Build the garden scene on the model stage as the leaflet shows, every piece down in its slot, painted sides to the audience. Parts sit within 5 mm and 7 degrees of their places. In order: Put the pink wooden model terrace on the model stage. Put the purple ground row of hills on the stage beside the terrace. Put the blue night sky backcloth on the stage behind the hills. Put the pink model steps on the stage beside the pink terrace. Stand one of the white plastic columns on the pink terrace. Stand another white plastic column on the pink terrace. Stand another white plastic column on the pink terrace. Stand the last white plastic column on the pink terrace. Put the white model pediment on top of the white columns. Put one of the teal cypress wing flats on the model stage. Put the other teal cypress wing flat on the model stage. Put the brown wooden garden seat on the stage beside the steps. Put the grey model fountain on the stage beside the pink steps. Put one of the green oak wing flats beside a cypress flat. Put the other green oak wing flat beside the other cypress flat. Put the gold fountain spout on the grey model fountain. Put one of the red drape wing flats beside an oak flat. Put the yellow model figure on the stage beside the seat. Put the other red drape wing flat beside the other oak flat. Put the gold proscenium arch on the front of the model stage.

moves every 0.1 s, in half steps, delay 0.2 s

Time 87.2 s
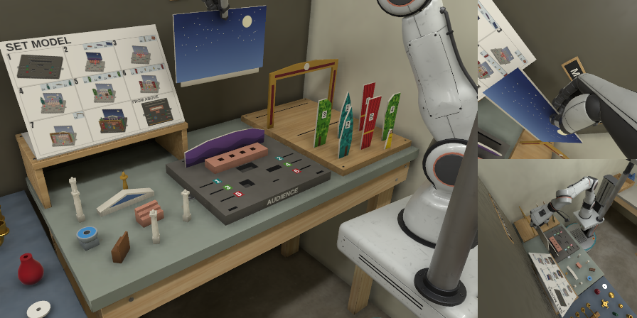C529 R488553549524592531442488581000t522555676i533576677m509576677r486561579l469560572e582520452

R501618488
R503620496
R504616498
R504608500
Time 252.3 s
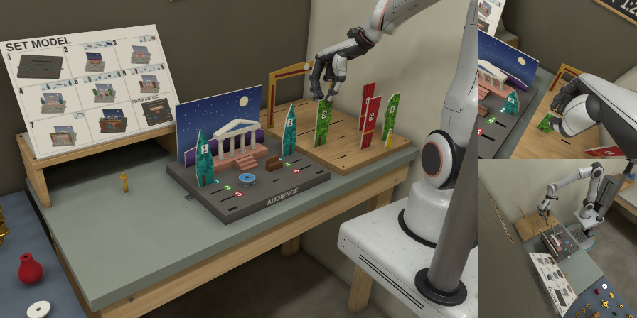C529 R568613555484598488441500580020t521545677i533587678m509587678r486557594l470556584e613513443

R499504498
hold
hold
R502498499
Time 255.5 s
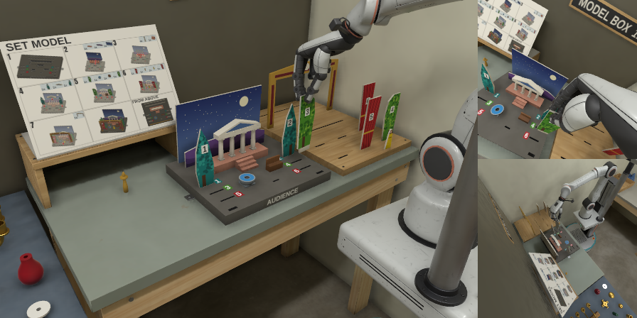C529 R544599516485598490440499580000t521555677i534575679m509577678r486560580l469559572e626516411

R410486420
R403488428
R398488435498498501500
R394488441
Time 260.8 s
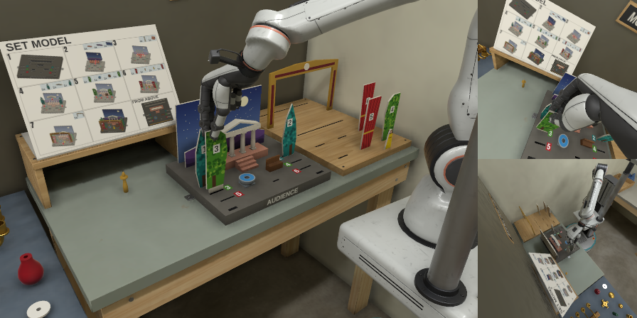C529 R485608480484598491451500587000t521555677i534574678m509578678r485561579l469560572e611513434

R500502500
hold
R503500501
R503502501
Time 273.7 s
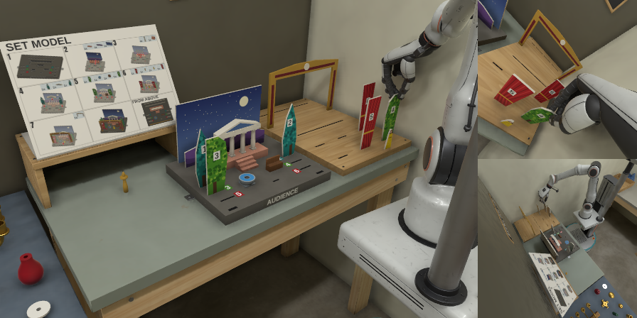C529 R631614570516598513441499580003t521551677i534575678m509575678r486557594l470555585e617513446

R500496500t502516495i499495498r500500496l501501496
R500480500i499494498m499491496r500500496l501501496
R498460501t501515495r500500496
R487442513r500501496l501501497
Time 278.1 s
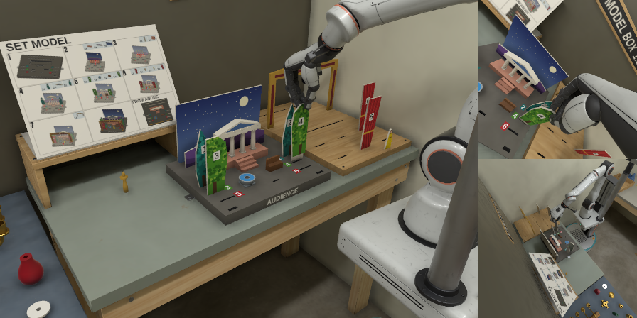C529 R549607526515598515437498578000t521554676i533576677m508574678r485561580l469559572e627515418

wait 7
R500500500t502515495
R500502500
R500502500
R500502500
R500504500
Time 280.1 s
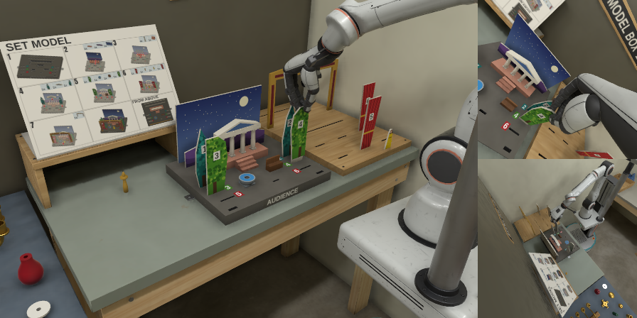C529 R548609526515598515437498578000t522554676i533576677m508574678r485561580l469559572e626515419

R502510499
R500508500
R500508500
R503508501
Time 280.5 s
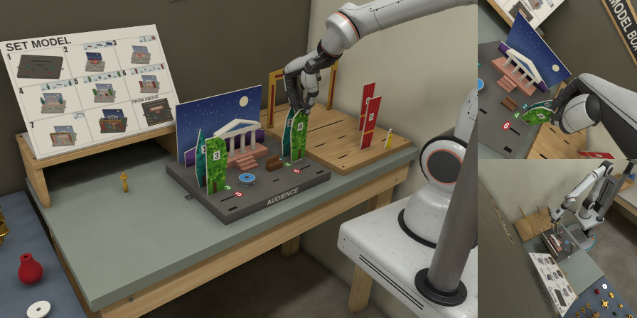C529 R548611526515598515437498578000t522554676i533576677m508574678r485561580l469559572e626514419

hold
R502500499
hold
hold
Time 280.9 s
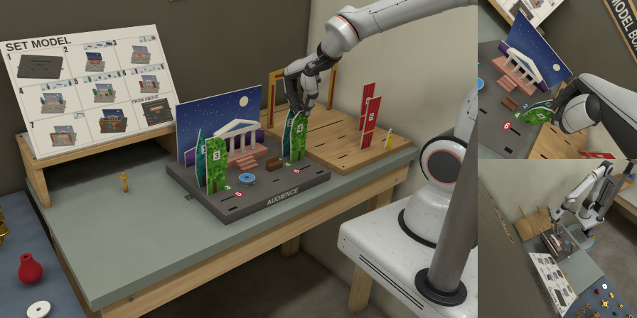C529 R548612526515598515437498578000t522554676i533576677m508574678r485561580l469559572e625514420

hold
Rt501508498i499497499m500496498
Rt499500500i500499500m500499500
Rt500499500i500501500m500501500
Rt500499500i500502500m500502500
Rt500499500i500503500m500503500
Rt500498500i500503500m500503500
Rt500492500i500509500m500511500r500499502l501498504
Rt500487500i500514501m500516500r500497509l500498505
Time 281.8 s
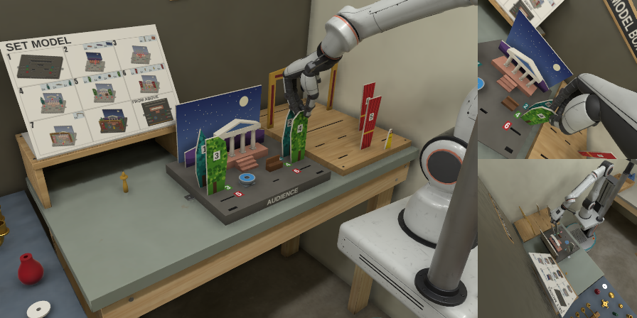C529 R548613526515598515437498578005t521551677i534579678m509577678r485561580l469559572e625514420

Rt500487500i500514501m500515500r500499507l501498508
Rt500493500i500509500m500510500r500499503l501498506
Rm501509501r500500503l500500504
Rm501508501l500500502
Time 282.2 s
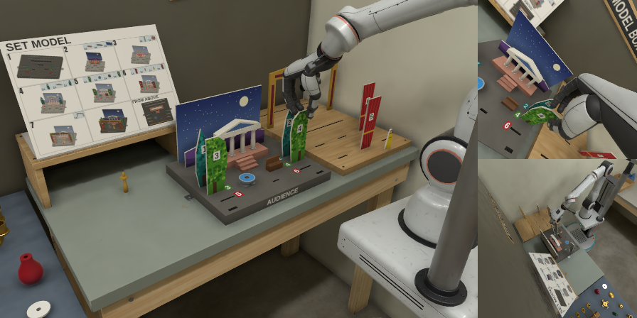C529 R549612526515598515437498578033t521538677i533594678m508590677r486559587l469557579e625514420

Rm501507501r500500503l501500503
Rm501507501r500500503l501500502
Rm500503500r500500503l501500502
Rm500498500r500499502
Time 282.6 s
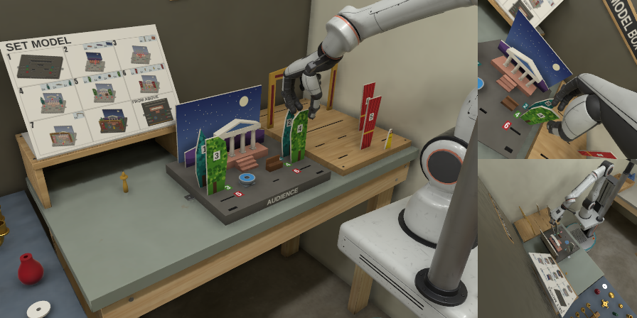C529 R549612526515598515437498578039t521537677i534596678m509598678r486558590l469556583e625514420

Rm500496500r500499502l501499501
R501496502m500497500
R501484502
R502462499
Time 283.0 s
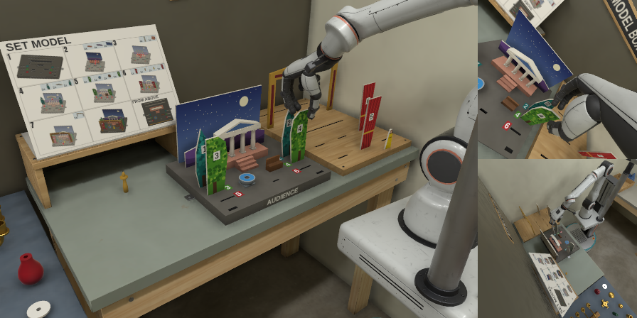C529 R548612526515598515437498578038t521537677i534596678m509597678r486557593l470555585e625514420

R487438493499504503500
R461422486498510505500
R433434478498516510500
R409468470500522513500
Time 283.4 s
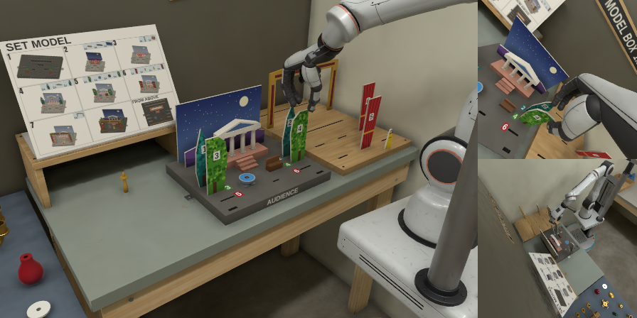C529 R546603526514598514439497579038t521537677i533596678m509596678r486557594l470555585e628515418

R394500464498526514500
R388514460497528517500
R388514460497528517500
R390514459497528517500
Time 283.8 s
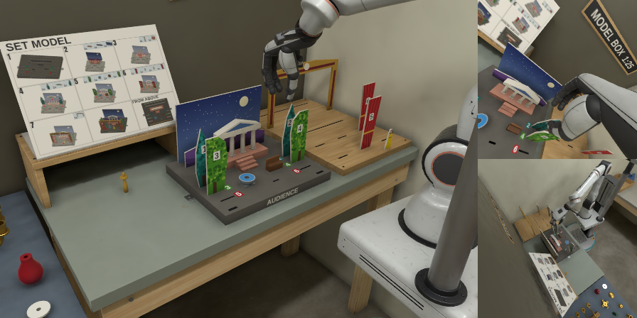C529 R526597519507599512454492589038t521537677i533596678m509596678r486557594l470555585e622513428

R390514459498528519500
R391514461498528519500
R391514461498528519500
R391514461498528519500
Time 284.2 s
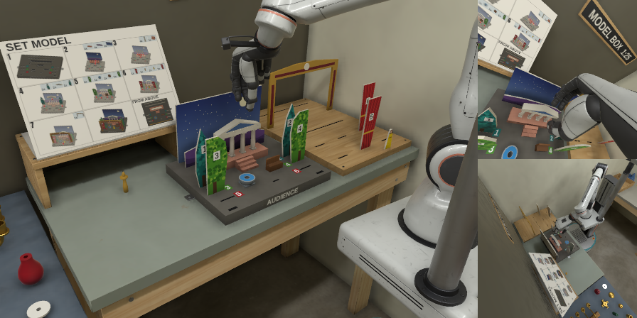C529 R500600511497599511477488597038t521537677i533596678m509596678r486557594l470555585e605513437

R391514461498528519500
R391514461499528516500
R393514460499526516500
R391514461498526519500
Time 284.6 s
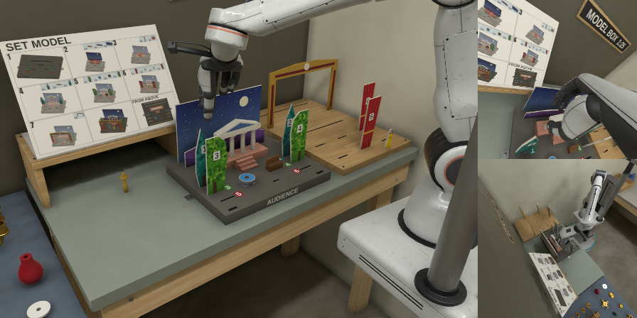C529 R475603503487598513500487599038t521537677i533596678m509596678r486557594l470555585e583518440

R391512461498528519500
R391512461500528518500
R395520461500526518500
R409534465499522516500
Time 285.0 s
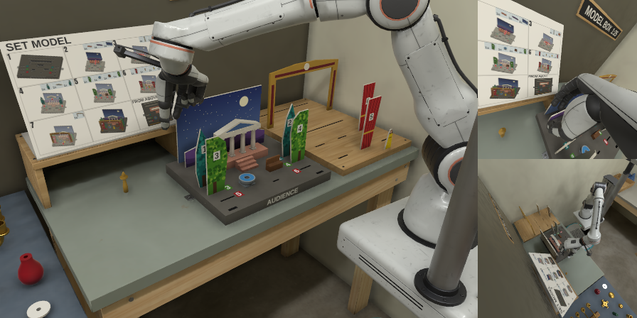C529 R450606495478596516523489597038t521537677i533596678m509596678r486557594l470555585e559532439

R420550471498520514500
R441574481499514512500
R463590489500508509500
R484580495
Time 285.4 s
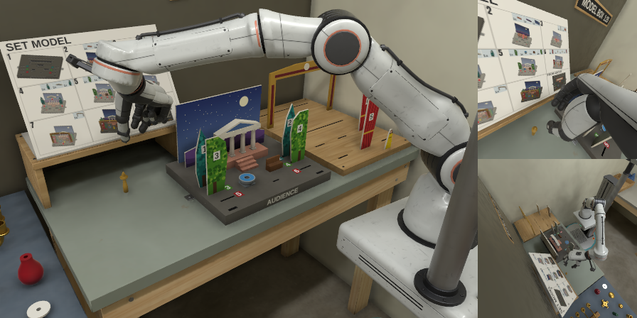C529 R430615488472594521541492591038t521537677i533596678m509596678r486557594l470555585e540551437

R496558497
R504526500
hold
hold
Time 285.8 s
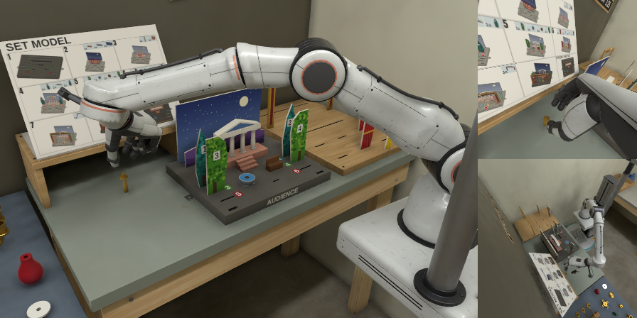C529 R426631487470593522544493590038t521537677i533596678m509596678r486557594l470555585e537557437

hold
hold
hold
hold
hold
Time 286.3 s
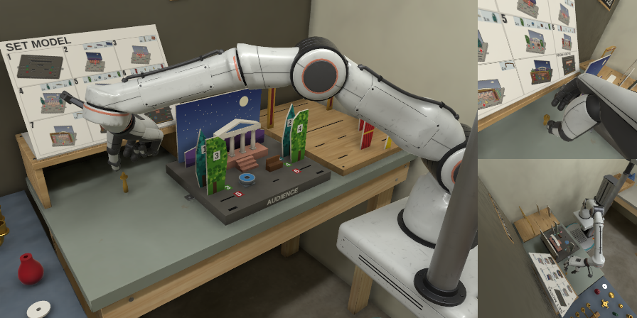C529 R426632487470593522543493590038t521537677i533596678m509596678r486557594l470555585e537556437

R504496500
hold
hold
R502498499
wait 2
R493510513
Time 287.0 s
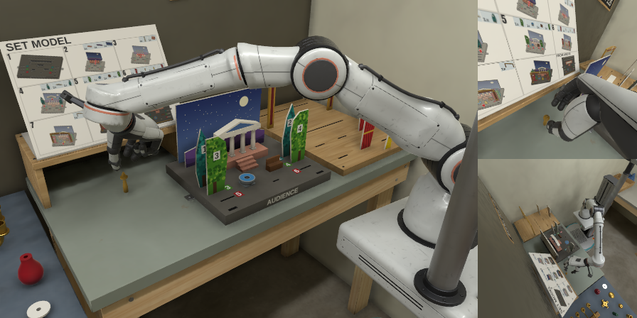C529 R426631487470593522543493590038t521537677i533596678m509596678r486557594l470555585e537556437

R483526524501502502500
R487546522
R493556513
R498560505
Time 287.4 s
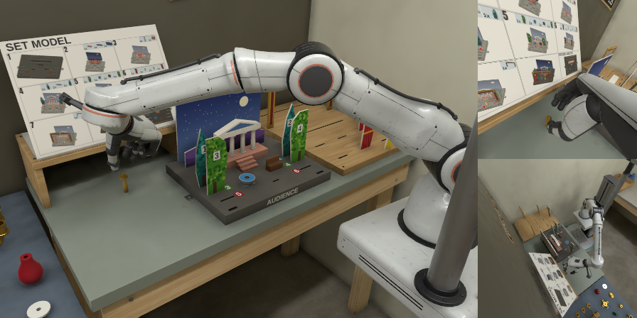C529 R424636490470593522544493589038t521537677i533596678m509596678r486557594l470555585e534562438

R503558501
R504546498
R504532498
R504514498
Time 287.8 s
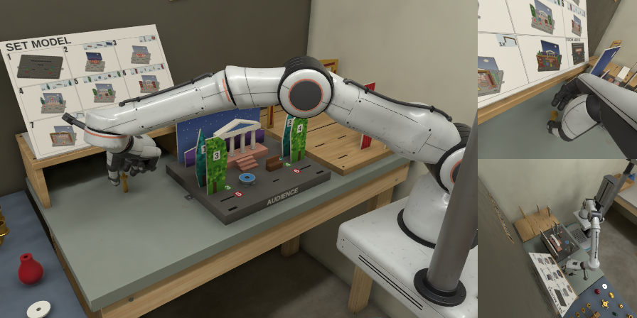C529 R423649491470593522544493589038t521537677i533596678m509596678r486557594l470555585e532567439

hold
hold
hold
hold
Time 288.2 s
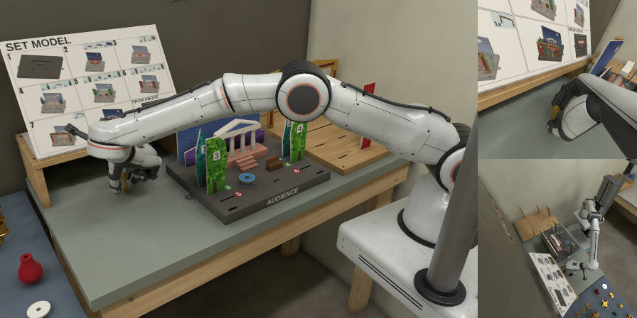C529 R423652491469593522544493589038t521537677i533596678m509596678r486557594l470555585e532568439

Rt500505500i500496500m500495500
hold
Rt500505500i500495500m500495500
Rt500504500i500495500m500495500
Rt500504500i500495500m500495500
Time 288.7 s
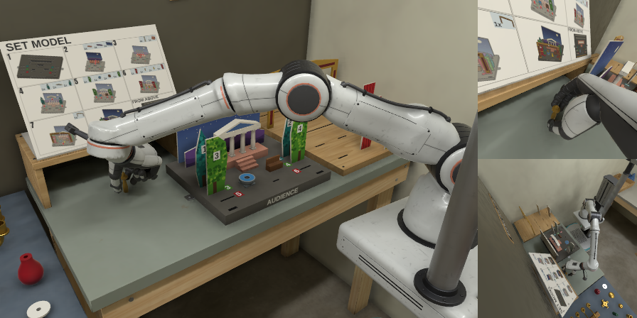C529 R423652491469593522544493589028t521542677i534592678m509591678r486557594l470555585e532568439

Rt500504500i500495500m500495500
Rt500504500i500495500m500495500
Rt500504500i500495500m500495500
Rt500505500i500495500m500494500
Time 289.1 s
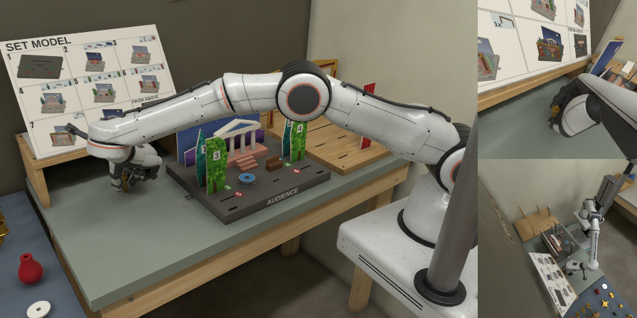C529 R423652491469593522544493589017t522547677i534585678m509585678r486557594l470555585e532568439

Rt500505500i500495500m500494500
Rt500505500i500495500m500494500
Rt500505500i500495500m500494500
Rt499500500i500494500m500499500
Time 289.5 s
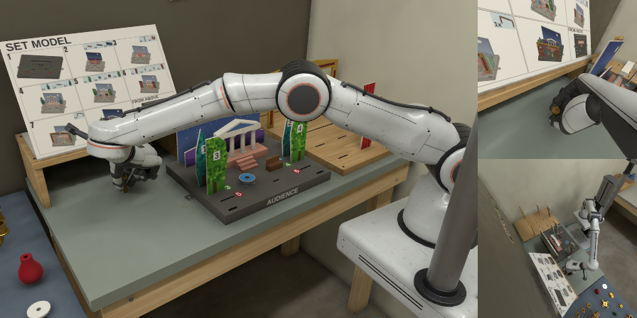C529 R423652491469593522544493589005t522552677i534579678m509578678r486557594l470555585e532568439

Rt500505498i500499499m499498498l500500499
Rt501509497i499498498m499496497r500500497l500501497
Rt501513496i499498498m499495497r500500496l501500496
R503480501r500500496l501501496
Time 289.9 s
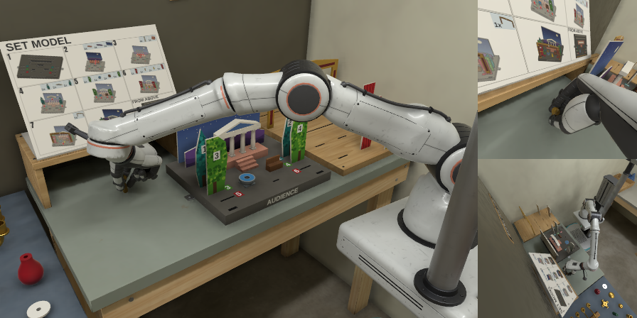C529 R423652491470593522544493589003t522553677i534577678m509577678r486557593l470555584e532568439

R503450501t501507498i499496499m500497499r500500496l501501496
R502414499t501505499m501500501r500500496l501501496
R502388499t501504499r500501496l501501497
R506376499t501505498i498495498r500501496l500501497
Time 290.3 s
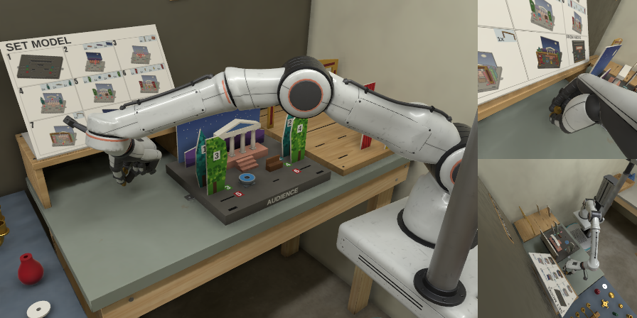C529 R423642491469593522544493589000t521556676i534578678m509574677r486557587l470557579e533564439

R514372502t501507498i498494498m500499499r500501496l500501497
R533386499m500498499r500501496l500501497
R559412497499500498500t501508498i499494498l500501497
R580432495i499493498r499502498
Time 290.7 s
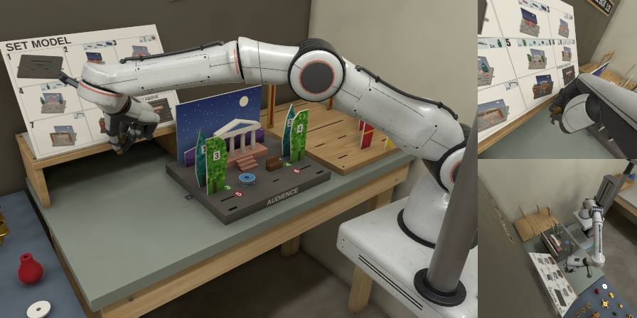C529 R426616491469593522544494590000t521556676i534578678m509574677r486558582l470558575e539554439

R595448497497500499500t501508497r499502498l500501499
R604460497l500501499
R614462499496502497500
R620462498
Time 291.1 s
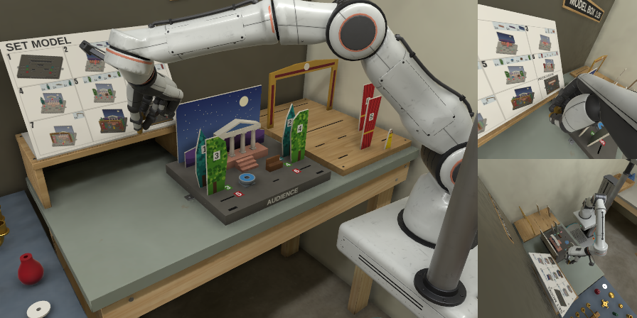C529 R445605490469593520543495590000t521556676i534577678m509573677r486560580l469559572e557533438

R623464500497500495500
R624468502496500496500
R625476504
R627484508497502495500t502509498r500501499
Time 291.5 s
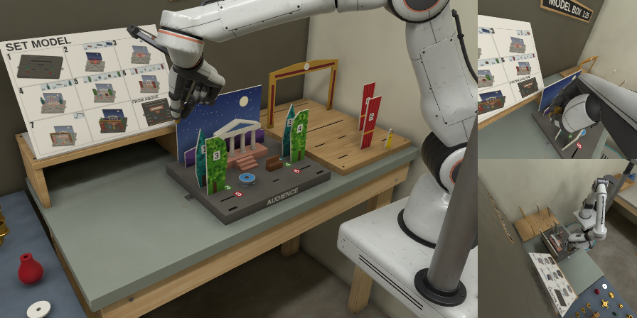C529 R471597490469594518543497590000t521555676i534577678m509573677r486560580l469560572e582519437

R625494508497502495500
R623508509496502496500
R602546507i498493497
R572586506
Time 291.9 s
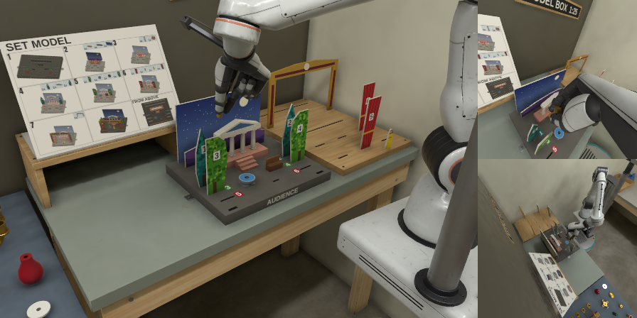C529 R498596491470594516543498590000t521556676i534577678m509573677r486561579l469560572e606513435

R540614504498502496500
R517620503
R507618501
R504608498
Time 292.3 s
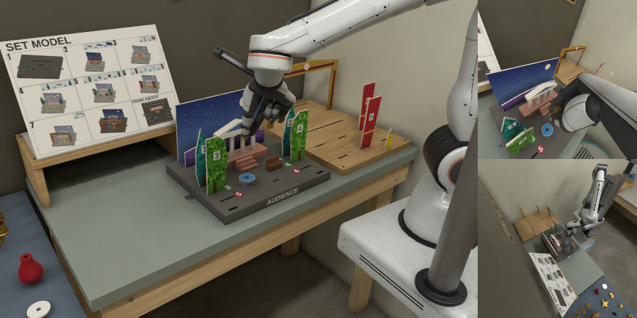C529 R508618492472595515544499590000t521556676i534577678m509573677r486561579l469560572e607513435

R502582499
R502554499
R503524501
R503508501t502507498m500500501
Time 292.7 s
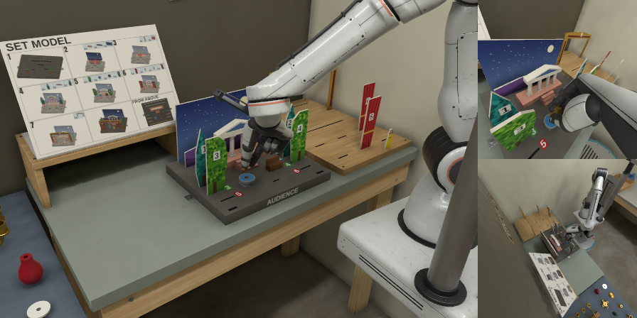C529 R508637492472595516544498590000t521556676i534577678m509573677r486561579l469560572e596514437

Rt502506498i498493498
Ri498494498
hold
Rm500501500r500500501l501499501
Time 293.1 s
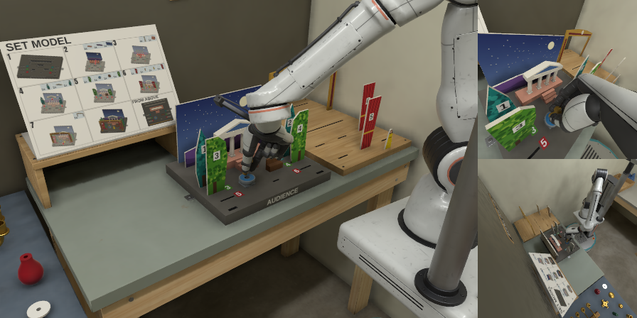C529 R508638492472595516544498590000t521555676i534577678m509573678r486561579l469560572e595514437

hold
hold
hold
hold
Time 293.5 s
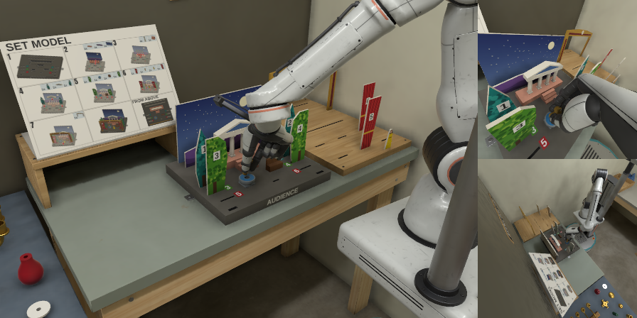C529 R508638492472595515544498590000t521555676i534577678m509574677r486561580l469559573e595514437

R501498502498500496500
R500498500495500491500
R500500500495500489500
R499500503495498489500
R499498503495498489500
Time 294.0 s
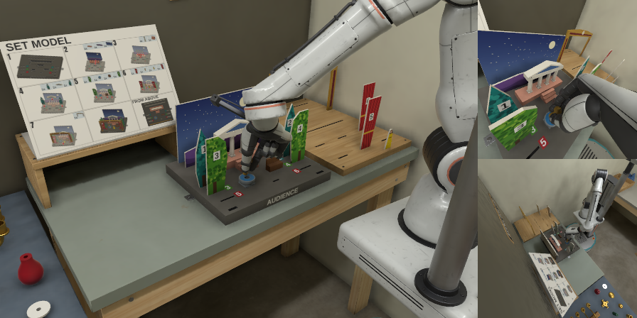C529 R508638492477596513544498590000t521555676i534577678m509574677r486561580l469559573e593515437

R499498503493500490500
R501500502495500489500
R501500502495500489500
R501498502495500489500
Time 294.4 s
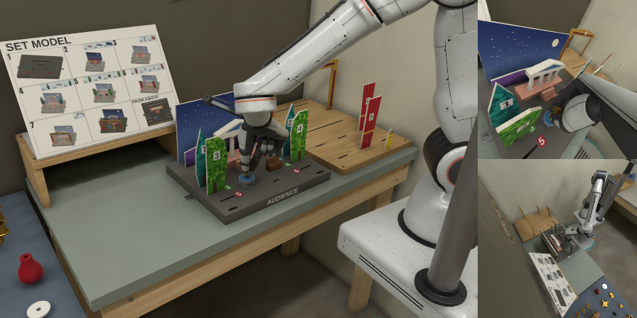C529 R508638492485599508543499590000t521555676i534577678m509574677r486561580l469559573e590516438

R499498503495500489500
hold
hold
hold
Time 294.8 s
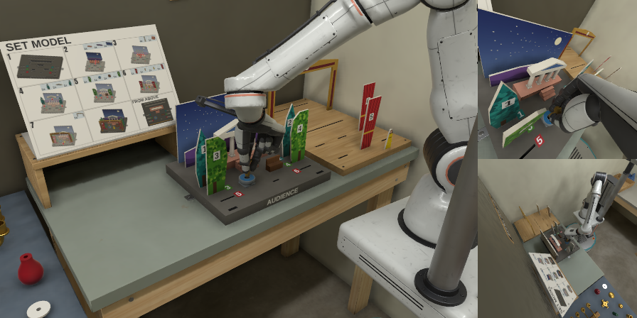C529 R508638492492600504543499590000t521555676i534577678m509574677r486561580l469559573e587517439

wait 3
R502500499
R501502497
R501504497
R502504499
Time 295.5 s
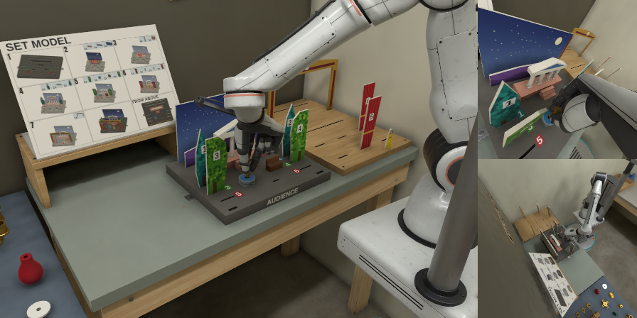C529 R508639492492600505543499590000t521555676i534577678m509574677r486561580l469559573e587517439

R503504501
hold
R503502501
R502502499
